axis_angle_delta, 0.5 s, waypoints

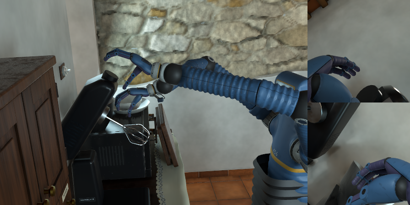R 882 52 381, 60 5 -80, 80 7 60, 50, tips 15 9 144, 23 73 142, 6 74 142, -10 74 137. L 881 279 626, 89 -20 -41, -42 0 -91, 116, tips 15 27 138, 23 -111 142, 6 -111 142, -11 -112 137. Camera 750 1603 932, -1 -95 -32, -100 3 -5

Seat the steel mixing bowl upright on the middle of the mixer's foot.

right position: 4.7 -7.0 8.8; rotation: -0.01 0.41 -0.91 4.2; gripper: 5.0; thumb: 0.0 0.0 0.0; index: 0.0 -0.1 0.0; middle: 0.0 0.1 0.0; ring: 0.0 0.0 0.0
left position: 0.0 0.0 0.0; thumb: 0.0 -0.1 0.0; middle: 0.0 0.0 0.0; ring: 0.0 0.0 0.0
